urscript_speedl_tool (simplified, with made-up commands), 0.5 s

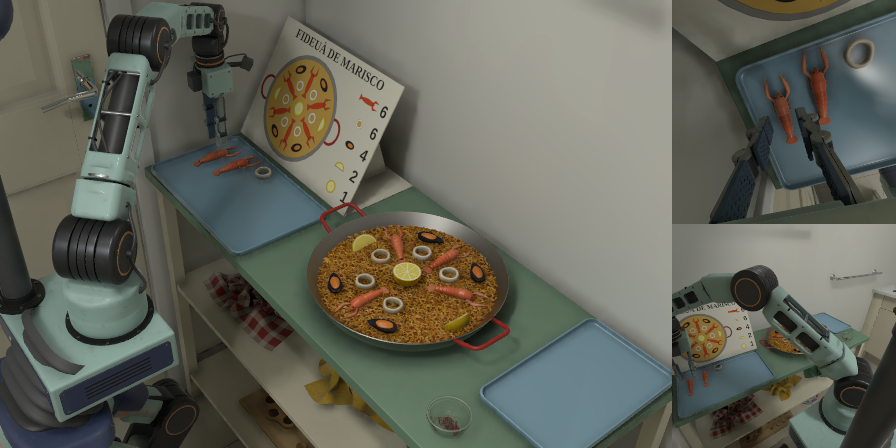R -271 1049 1686, 0 100 1, 53 1 -85, 34. Base. Camera 1898, 0 61 79, 100 0 0

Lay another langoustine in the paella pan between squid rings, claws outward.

speedl(in_tool([0.004, -0.006, 0.079, 0.00, 0.00, -0.05]), a=5)
rq_move(193)
set_base([0.000, 0.000, 0.000])
